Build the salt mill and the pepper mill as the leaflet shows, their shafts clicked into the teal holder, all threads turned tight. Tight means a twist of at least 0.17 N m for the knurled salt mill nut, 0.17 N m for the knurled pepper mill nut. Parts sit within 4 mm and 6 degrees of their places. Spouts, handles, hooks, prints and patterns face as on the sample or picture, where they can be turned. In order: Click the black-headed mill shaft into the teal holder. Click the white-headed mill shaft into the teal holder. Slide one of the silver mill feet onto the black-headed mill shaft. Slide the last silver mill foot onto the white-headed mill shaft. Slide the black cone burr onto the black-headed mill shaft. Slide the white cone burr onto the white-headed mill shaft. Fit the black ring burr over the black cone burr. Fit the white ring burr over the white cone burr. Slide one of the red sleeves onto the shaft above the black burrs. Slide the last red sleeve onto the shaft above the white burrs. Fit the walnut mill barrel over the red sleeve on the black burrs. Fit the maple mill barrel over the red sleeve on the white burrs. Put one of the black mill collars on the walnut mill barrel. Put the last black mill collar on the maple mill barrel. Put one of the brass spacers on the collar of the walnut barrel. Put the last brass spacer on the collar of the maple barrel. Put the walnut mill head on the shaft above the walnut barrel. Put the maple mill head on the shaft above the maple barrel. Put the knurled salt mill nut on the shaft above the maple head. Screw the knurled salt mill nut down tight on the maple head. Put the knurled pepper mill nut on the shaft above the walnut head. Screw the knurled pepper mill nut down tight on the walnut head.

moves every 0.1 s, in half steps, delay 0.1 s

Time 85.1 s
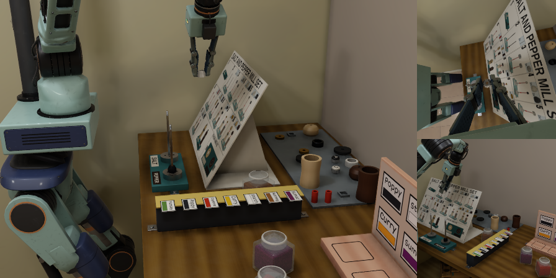C522 R491582583488590541595499530022e431504501

R420542491500462502500
R422548489500462502500
R428554492500464500500
R453558495498472500500
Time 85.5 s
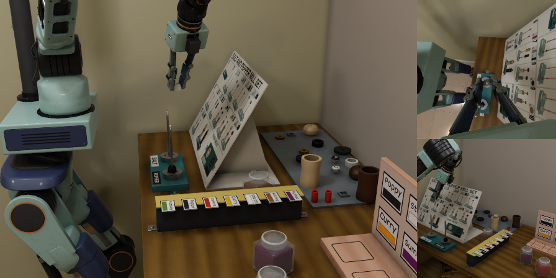C522 R474592581477590537583499555022e430510495

R477554497498482500500
R494534499
R498510498500498500500
hold
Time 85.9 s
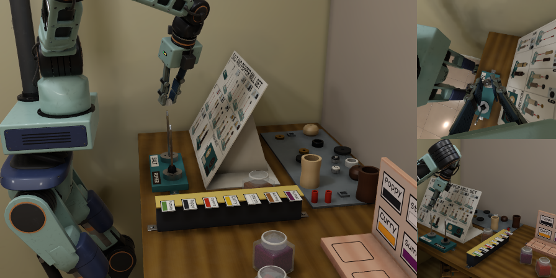C522 R471600581473590534578500562022e433512494

hold
R500512500502500502500
R496526501505500503500
R498532500
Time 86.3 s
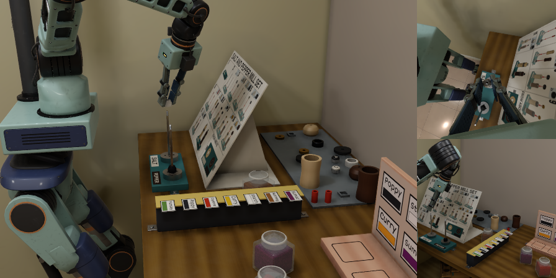C522 R471601581473590535578500562022e433513494

R500534500
R500536500
R500542500
R502562500
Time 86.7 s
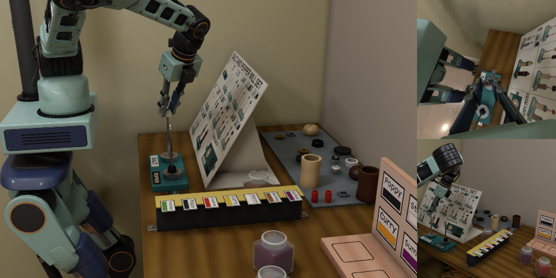C522 R470609581472589536578500562022e437516493

R502582498
R504592497
R504592499e542542500
R504576499e534534499
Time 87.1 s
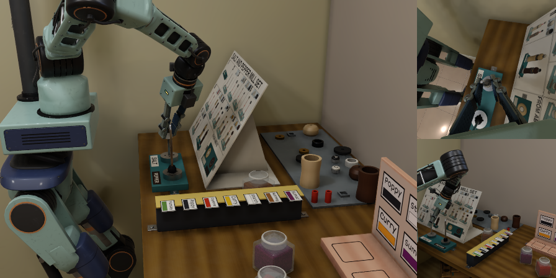C522 R470627581471589536578500562023e444522493

R504556497e525524503
R504534497e517514504
R504520499
R504508499
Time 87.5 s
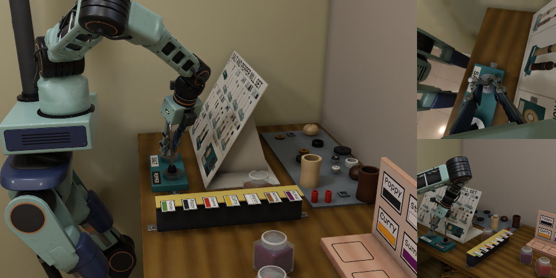C522 R470639581472589536578500562023e451529493

hold
hold
R504502497500500498513
hold
hold
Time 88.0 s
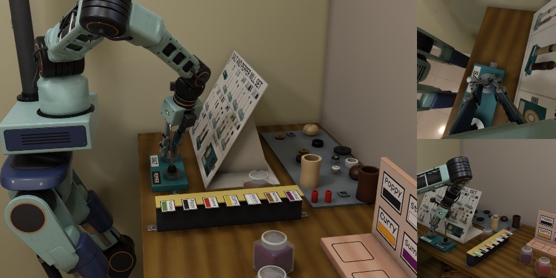C522 R470639581472589536578499562028e450529493

hold
R502488498
R500464500
R498434500
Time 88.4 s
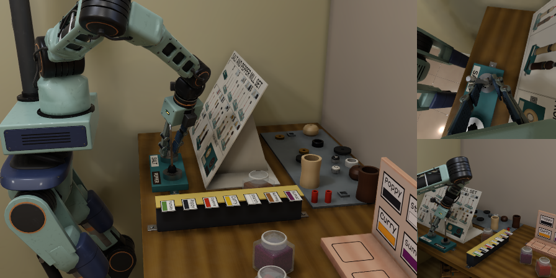C522 R471638581472589536578499562035e450529493

R498408500
R498396500e451458499
R496390503e451462499
R507394505500504502515e460466504
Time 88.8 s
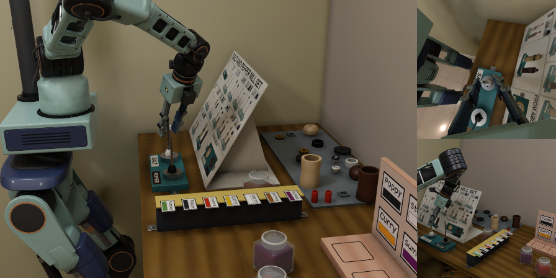C522 R471617581473590536578499562036e439518493

R523396509500512502500e469466510
R546406514500518502500
R567420519500522502500
R582428525502524502500
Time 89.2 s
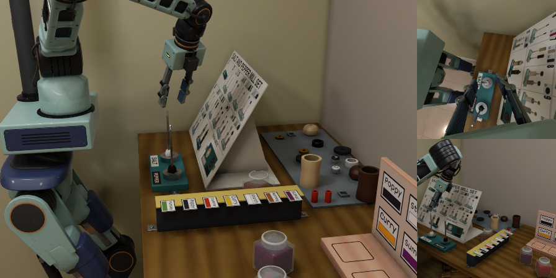C522 R476598582476590537583499556051e434512495

R587434526502524500500
R591436525500526500500
R589440528500528500500
R593440527500530500500
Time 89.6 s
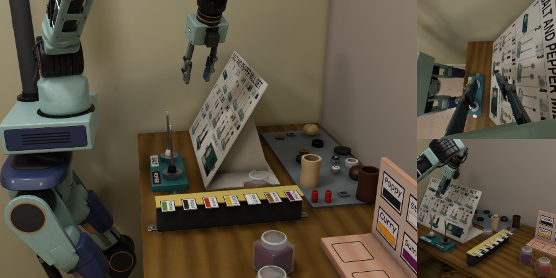C522 R496582588483589542593500538051e442506505

R593446527500530498500
R599454528502530498500
R601466528502530498500
R605478529500530498500e553508545
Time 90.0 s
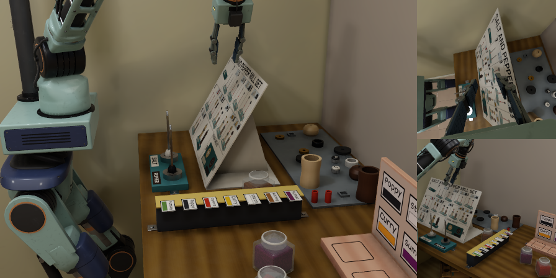C522 R514572593491589544598500519051e448504512

R605494529500530498500e557516544
R605512529500532498500e555520545
R603528530500534498500
R597544529499532496500
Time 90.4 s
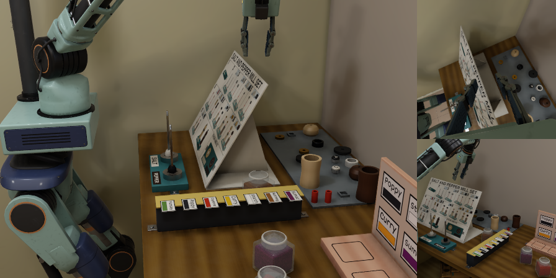C522 R537571599501590544600501497051e461507523

R593558525499532496500
R584570522500532498500
R578580521500530498500
R572586520500530498500
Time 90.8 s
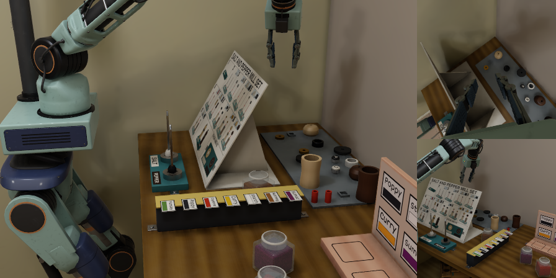C522 R559584605512590542596500471051e474516535

R569588518499530496500
R565590519499530496500e537546531
R561592517500528498500
R557598516502526498500
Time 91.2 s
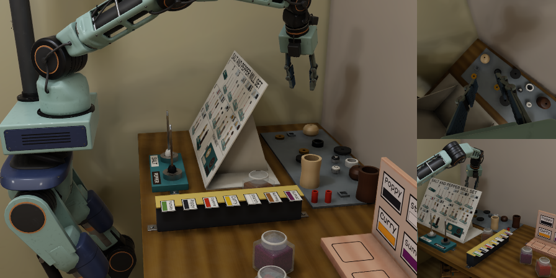C522 R572600609520590538589500454051e481523541

R553600515500526498500
R542600512500524498500
R534606509500522498500
R521598503500518498500
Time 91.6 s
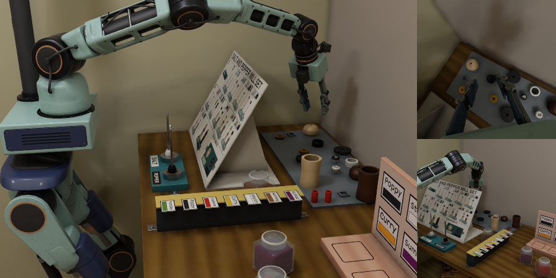C522 R583621613527590534578500438051e488535549

R508580501500512500500
R502554500500508500500
R500526500
hold
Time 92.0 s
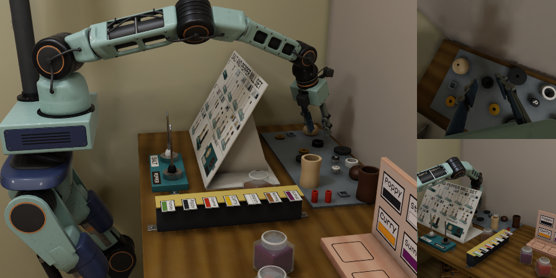C522 R586638613530590531572500430051e491544553

hold
hold
R498516498
R496532499
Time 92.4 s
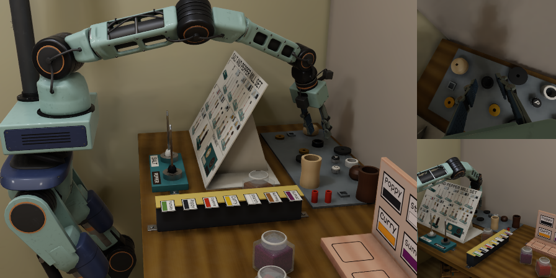C522 R586639613531590531572499430051e491544553

R498536500
R500528500
R500516500
hold
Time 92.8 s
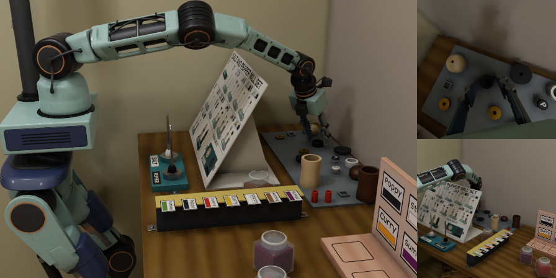C522 R585645613531590531572500430051e492547554

hold
R500500500500500500479
hold
hold
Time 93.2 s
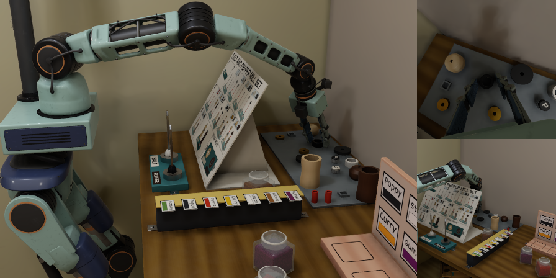C522 R585646613531590531572499430045e492547554

hold
hold
hold
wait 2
R500472500
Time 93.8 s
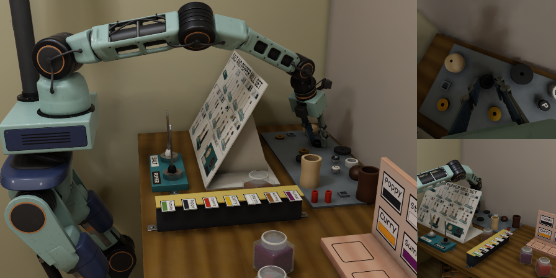C522 R585646613531590531572500430036e492547554

R498444500e492470489
R495414497500496500500
R489402494500494500500
R480392489500490500500
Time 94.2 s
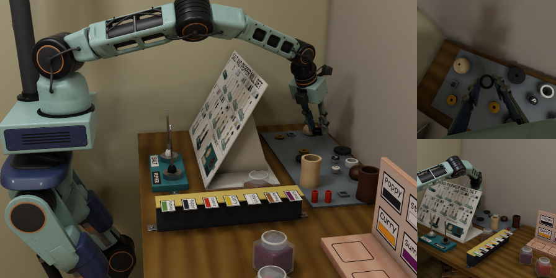C522 R585633612531590531573499431036e490541552

R469394480500490500500
R462398473500488502500
R455402470500488502500
R451406467500488502500e457444454
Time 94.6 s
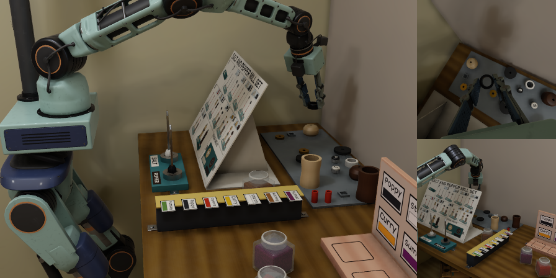C522 R578610608529590534578499437036e484527545

R446408463500486502500e453448452
R444410462500486502500e451450454
R442414460500486502500
R435420457500486502500
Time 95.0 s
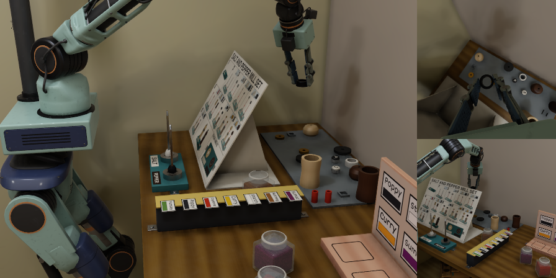C522 R566590600525590536583499445036e473514535

R429428456500486502500
R422438453500484502500
R416448449500484502500
R410464448500486502500e422468453
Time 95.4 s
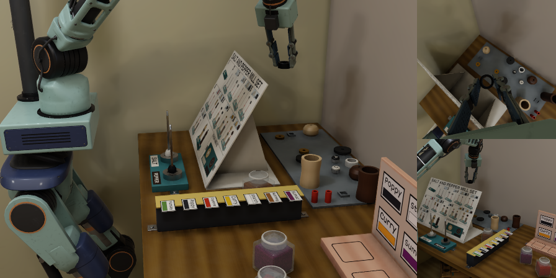C522 R548574589521590539589499455036e455501524

R404478447500486502500e419474453
R402492447500484502500e419478455
R402504447500484502500e419484457
R402518449501486504500e421492457
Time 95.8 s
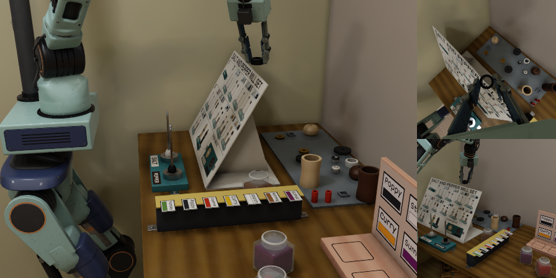C522 R527571578517590541593498464036e436495514

R400526452501486504500e421500459
R402532451500486502500e421506459
R404534453500486502500
R404538453500486502500
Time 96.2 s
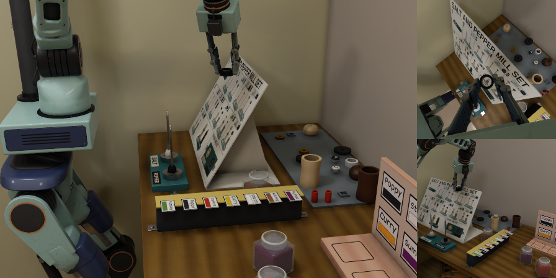C522 R506578567513590542596499474036e418496506

R406540453500486502500
R404542453500486502500
R405544455500488502500
R411550458500490502500
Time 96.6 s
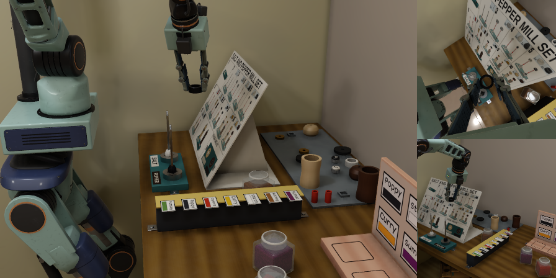C522 R488585559509590543598499482036e405499500

R420556461498490502500
R448556473498492502500
R476554487
R495534497
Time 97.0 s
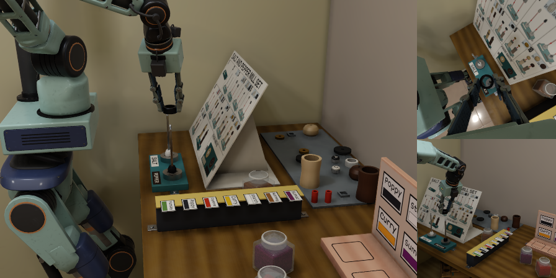C522 R474597552506590543599499488036e391506495

R500510500500498500500
hold
R500498498500500500500
R502502498
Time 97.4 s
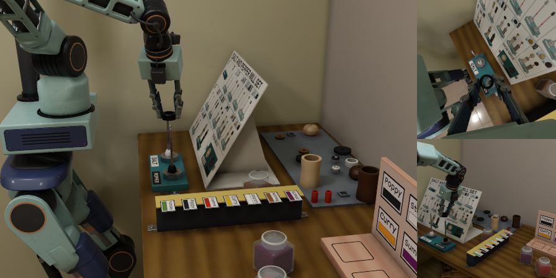C522 R474600552505590543599499489036e392507494

R503520495
R505542493502500498500
R503568493
R501586496
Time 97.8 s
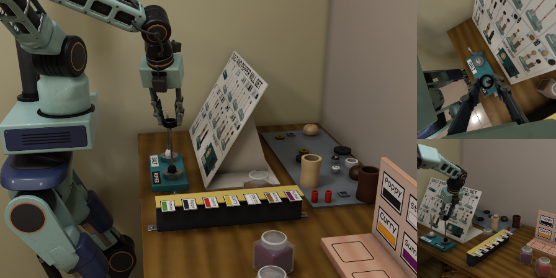C522 R474606551506589544599499489036e394508492

R500594498
R500592498
R500584498
R500568500
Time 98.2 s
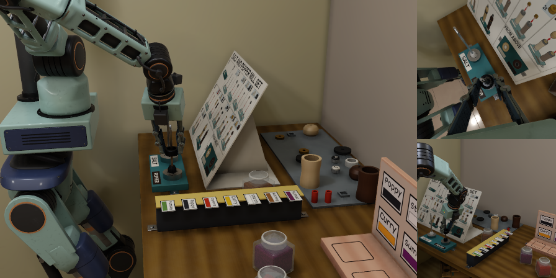C522 R474627551506589545599499489036e404514487

R500546500
R500530500
R500520498
R502516498
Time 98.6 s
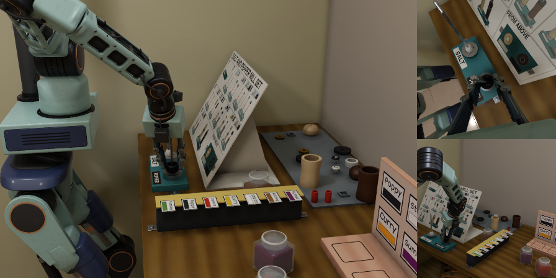C522 R474637551506589544599499489036e412518485

R502508498
hold
hold
R502502498500500500513
hold
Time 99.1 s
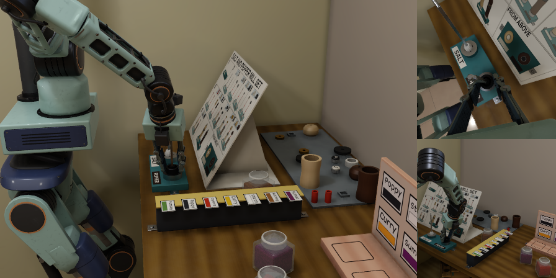C522 R474638551506589544599499489036e413519484

hold
hold
R498486500
R498462500
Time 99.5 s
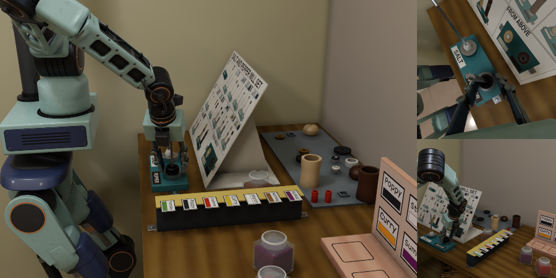C522 R475638551506589544599499489049e413519484

R498434500e455474512
R498412500e442470518
R498398502e439468523
R500394502e441472523
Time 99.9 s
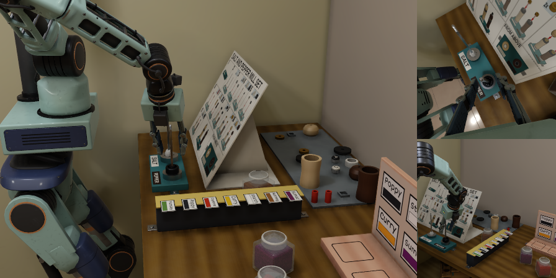C522 R474623550506590544599499488049e405513487

R505392503502504500503e445474524
R509394505502510500500
R523398507502514502500
R546406510502518502500
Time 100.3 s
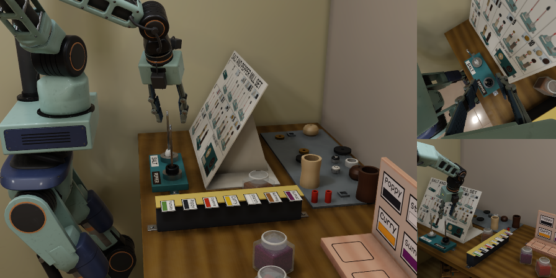C522 R477597551509590543598498482052e392505495

R569416514502520500500
R581428519504520499500
R590438519504522499500
R596446519502524500500
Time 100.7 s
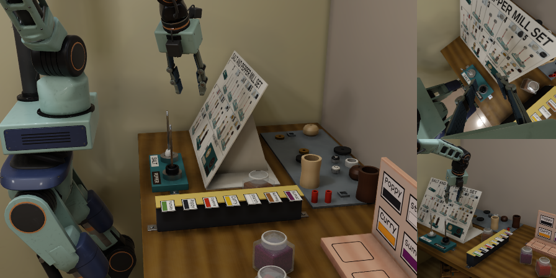C522 R490583554515589542595499469052e397500500

R598454518502524498500
R602458520502524498500
R604466519502524498500
R604476521500526498500
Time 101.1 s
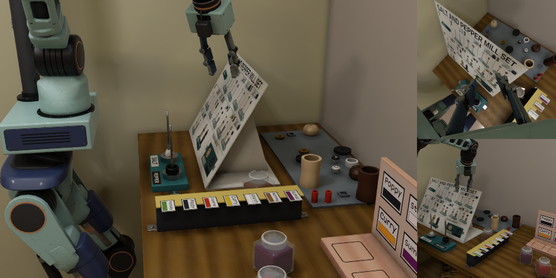C522 R512573558521589540588500453052e411494507

R604484521499526496500
R606494521501526496500
R608506519501528496500
R606520517499528496500
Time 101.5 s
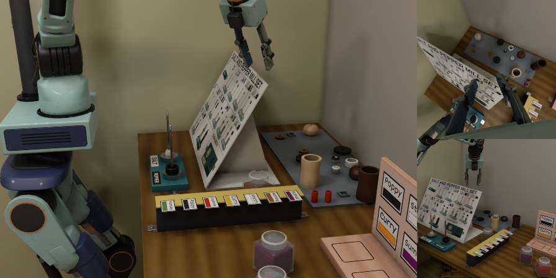C522 R535571562529589536578500437052e428492514

R602530518499528496500
R600542518502528498500
R595550517502528498500
R591558515499526496500e575538528
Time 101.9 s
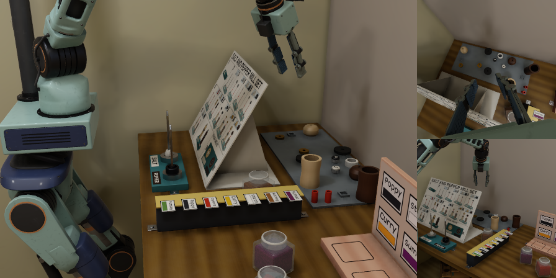C522 R556578566536589530564500423052e446496521

R589566515499526496500
R583572514499526496500
R581574515499526496500
R577576515502526498500
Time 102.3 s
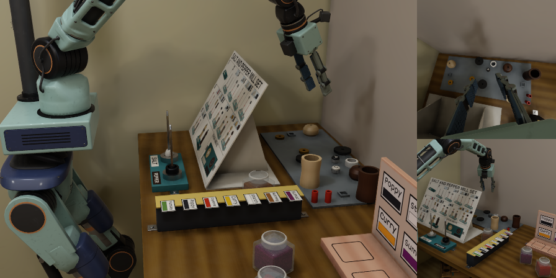C522 R575592570542588522548499412052e462505528

R574580512502526498500
R572586510500524498500
R564588511500522498500
R560594510500522498500
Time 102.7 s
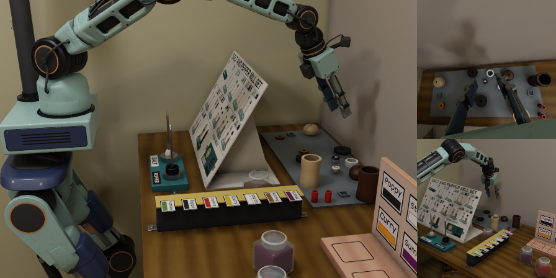C522 R591609573545588515532500405052e477518538

R550598507500520498500
R537600505499518496500
R524596501500516498500
R512582500500510498500
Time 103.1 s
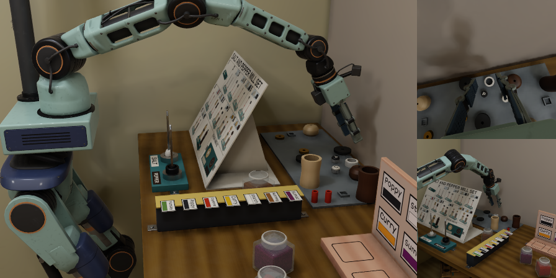C522 R600629575548587509518500402052e487533548

R502554498500506498500
hold
R498506498
hold
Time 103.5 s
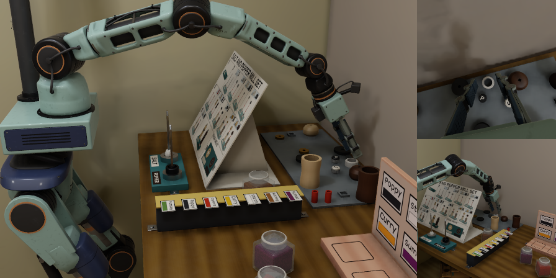C522 R601638575549587507514500401052e490539551

hold
hold
R500518500e503514495
R500534500e508524497
